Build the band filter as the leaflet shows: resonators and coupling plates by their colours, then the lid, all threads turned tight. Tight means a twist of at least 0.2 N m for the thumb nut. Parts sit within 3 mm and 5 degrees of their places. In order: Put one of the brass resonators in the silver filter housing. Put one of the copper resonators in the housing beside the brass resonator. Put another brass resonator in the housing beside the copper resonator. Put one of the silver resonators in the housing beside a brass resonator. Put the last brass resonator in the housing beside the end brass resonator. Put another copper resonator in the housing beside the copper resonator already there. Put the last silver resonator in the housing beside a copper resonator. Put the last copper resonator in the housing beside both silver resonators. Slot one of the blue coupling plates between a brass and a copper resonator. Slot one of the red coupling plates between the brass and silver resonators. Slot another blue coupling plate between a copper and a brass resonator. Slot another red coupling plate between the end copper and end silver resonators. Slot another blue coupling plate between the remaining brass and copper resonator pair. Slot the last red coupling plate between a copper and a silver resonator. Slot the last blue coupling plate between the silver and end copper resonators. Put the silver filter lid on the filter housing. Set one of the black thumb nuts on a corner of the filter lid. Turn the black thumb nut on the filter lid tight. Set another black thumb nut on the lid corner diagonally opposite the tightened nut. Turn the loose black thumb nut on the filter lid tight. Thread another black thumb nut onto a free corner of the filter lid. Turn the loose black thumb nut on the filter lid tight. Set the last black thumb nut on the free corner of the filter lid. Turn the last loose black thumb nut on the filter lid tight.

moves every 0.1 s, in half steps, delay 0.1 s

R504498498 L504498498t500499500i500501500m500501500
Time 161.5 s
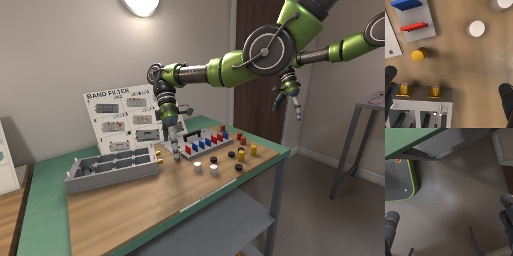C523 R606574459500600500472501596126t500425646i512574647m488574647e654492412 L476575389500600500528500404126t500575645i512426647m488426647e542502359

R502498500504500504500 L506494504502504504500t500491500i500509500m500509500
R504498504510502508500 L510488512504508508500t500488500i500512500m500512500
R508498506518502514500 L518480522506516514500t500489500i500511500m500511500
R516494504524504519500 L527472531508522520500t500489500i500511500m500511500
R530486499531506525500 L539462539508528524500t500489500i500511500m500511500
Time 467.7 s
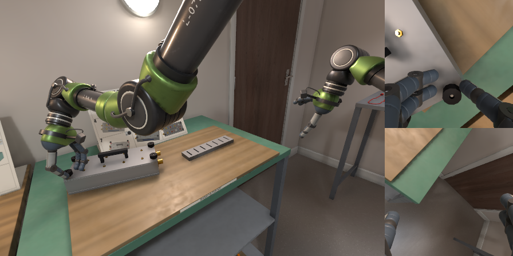C523 R598565416480574564520439576126t500425646i512574647m488574647e638539316 L399579367500600500468500405028t500524646i512479646m488478647e476521336

L483498462i500499500
L551496445
L587494464
L584496500i500505499
L529496533
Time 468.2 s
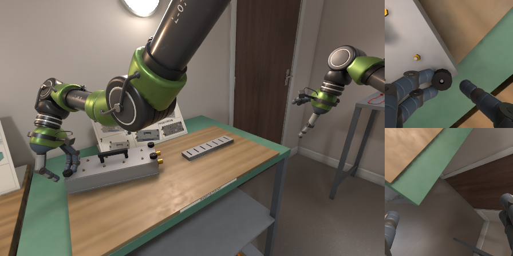C523 R598565417480574564519439577126t500425646i512574647m488574647e638539315 L396579364500600501468501405030t500523646i512474647m488476647e475522334

L459500549i500502500
L421500534m500501500
L426498496
L475498465t500496499
L545496445
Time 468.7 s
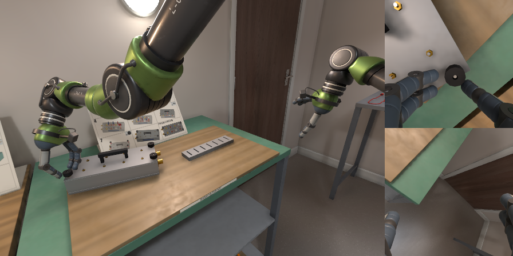C523 R598565417480574564519439576126t500425646i512574647m488574647e638539316 L393579369500600500468500405029t500525646i512479647m488478646e469514339

L585496462
L586496498
L537496531i500505499
L467498549m500504499
L435500537i500501500m500501500
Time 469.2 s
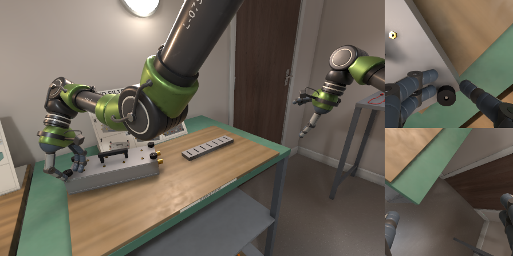C523 R598565417480574564520439576126t500425646i512574647m488574647e638539315 L400579364500600500468500405028t500523646i512478647m488477647e479524334

L460502503
L496502482
L517502474t500497499
Lt500499500
hold
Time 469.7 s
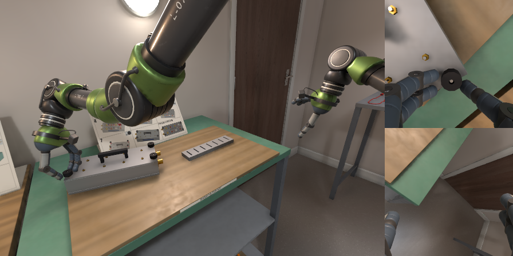C523 R597565417480574564519439577126t500425646i512574647m488574647e638539316 L395580367501600500467500405027t500523646i512479647m488478647e473519336

hold
hold
hold
hold
hold
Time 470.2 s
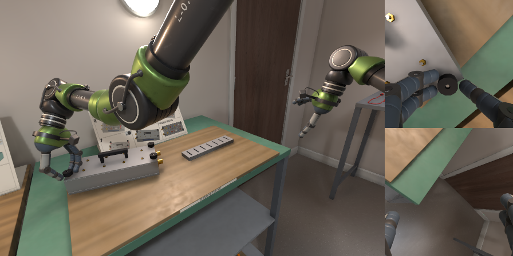C523 R598565417480574564519439576126t500425646i512574647m488574647e638539316 L396580366500600500467500405027t500522646i512479647m488478647e474520336

Lt500494500i500505500m500505500
hold
Lt500494500i500505500m500506500
Lt500499500m500506500
Li500501500m500506500
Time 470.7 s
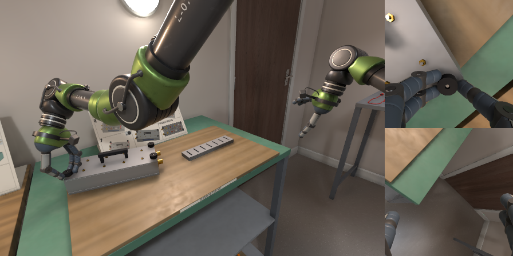C523 R598565417480574564519439576126t500425646i512574647m488574647e638539316 L396580366500600500468500405019t500518646i512482647m488483647e474520335

Lt500494498i500505499m500503499
Lt500482492i500513495m500511495
Lt500476488i500518492m500516492
L502498500500506500500t500477489
L504496500500522502500i500517493
L504496500500536502500m500515494
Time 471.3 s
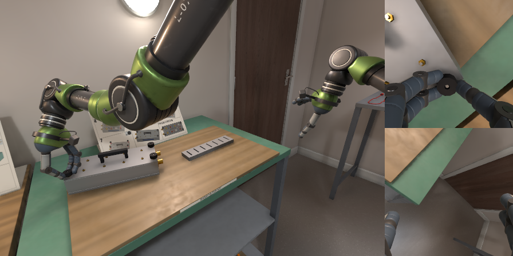C523 R598565417480574564519439576126t500425646i512574647m488574647e638539316 L396580366501600500467500406014t500516645i512484646m488486646e474520335

L504496500500546502500t500478489i500518492m500516493
L502496500498550502500t500475487i500520491m500518492
L502496500498550502500t500472485i500523490m500520491
L502496500498546500500t500471484i500524489m500521490
L504496500500538500500
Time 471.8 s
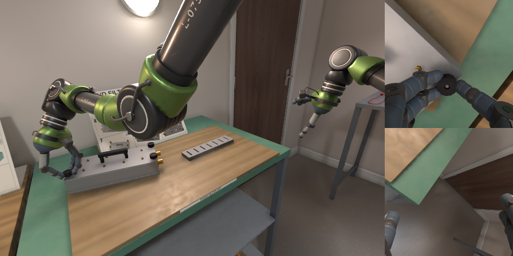C523 R598565417480574564519439576126t500425646i512574647m488574647e638539316 L396580366500600500445500416013t500516645i512484646m488486646e479524333

L504496500500528500500
L504496500500522502500
L504496500500520502500
L504496500500520500500
L504496500500520500500
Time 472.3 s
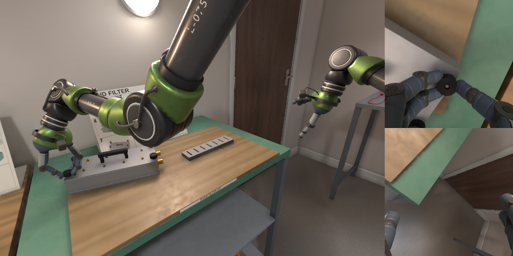C523 R598565417480574564519439576126t500425646i512574647m488574647e638539316 L396580366500600500428500431013t500515645i512484646m488486646e481527331

L504498498500498500500
hold
hold
L504496500
hold
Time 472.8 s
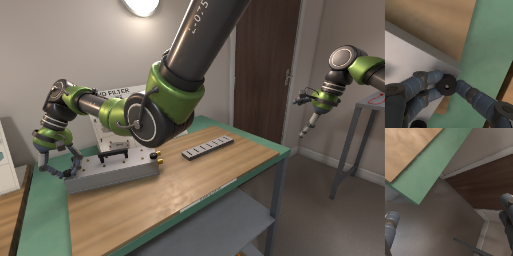C523 R598565417480574564519439576126t500425646i512574647m488574647e638539316 L396580366500600500426500432013t500515645i512484646m488486646e481527331

Lt500475488i500520491m500518492
Lt500489496i500509497m500508497
Lt500501500i500499500m500499500
Lt500502500i500498500m500498500
Lt500502500i500497500m500497500
L502498498t500503500i500496500m500496500
Lt500507500i500494500m500491500
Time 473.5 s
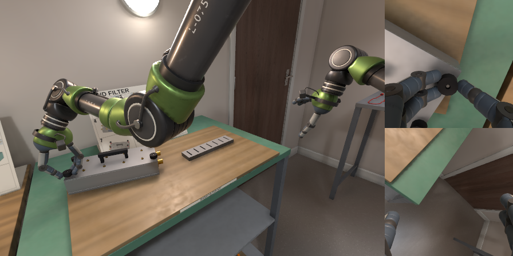C523 R598565417480574564519439576126t500425646i512574647m488574647e638539316 L396580366500600500426500432019t500519645i512481646m488484646e481527331

Lt500507500m500490500
Lt500504500m500494500
hold
L502496498
L504480498
L504458498
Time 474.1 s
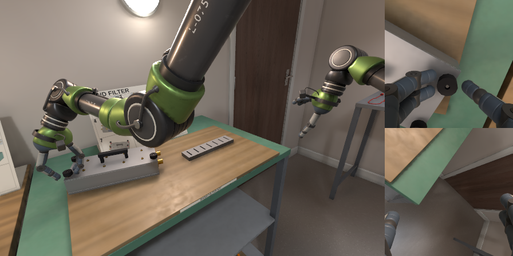C523 R598565417480574564519439576126t500425646i512574647m488574647e638539316 L396580366500600500426500432033t500525645i512476647m488475646e481527331

L516434492500502500500
L532414485
L557404473500502500500
L579398460500502500500
L589404454500504500500
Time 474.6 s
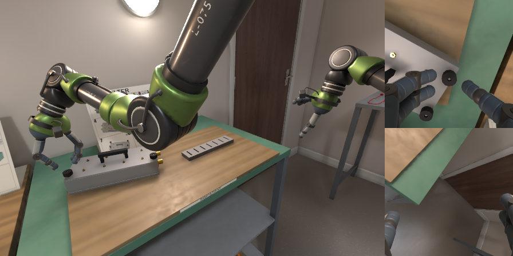C523 R598565417480574564519439576126t500425646i512574647m488574647e638539316 L399568364500600500426500433033t500525645i512476647m488475646e484529330

L591412454
L579426460
L567440467500502498500
L546460477
hold
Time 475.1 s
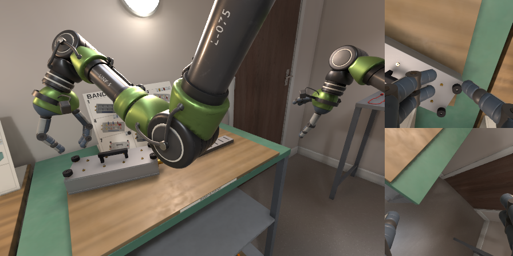C523 R598565417480574564520439576126t500425646i512574647m488574647e638539316 L415551356499600500425499434033t500525645i512476647m488475646e493535325

hold
hold
hold
hold
hold
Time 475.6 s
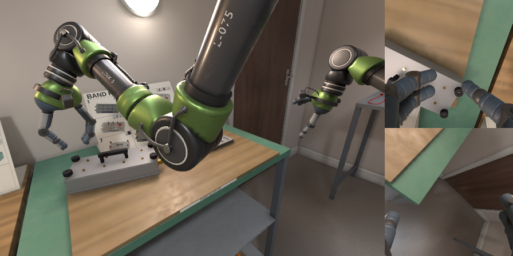C523 R598565417480574564519439576126t500425646i512574647m488574647e638539316 L418549355500600500424500435033t500525645i512476647m488475646e494535324

hold
hold
hold
hold
hold
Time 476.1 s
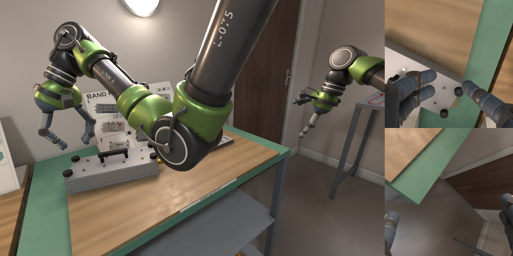C523 R598565417480574564519439576126t500425646i512574647m488574647e638539316 L418549355500600500424500435033t500525645i512476647m488475646e494535324

done
